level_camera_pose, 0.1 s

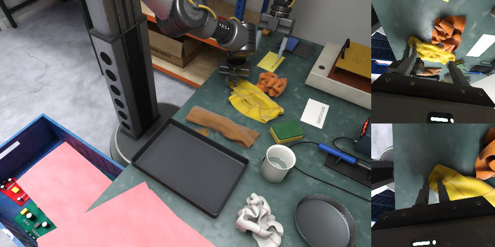R 183 725 766, 4 98 20, 98 0 -20, 21. L 299 588 789, -15 92 -36, 82 -9 -57, 80. Base. Camera 741, 0 79 61, 100 0 0
R546681441504598520598500480021 L575647447485592464582491443080 B500500500

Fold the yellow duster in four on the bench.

R547682441504598520598500480016
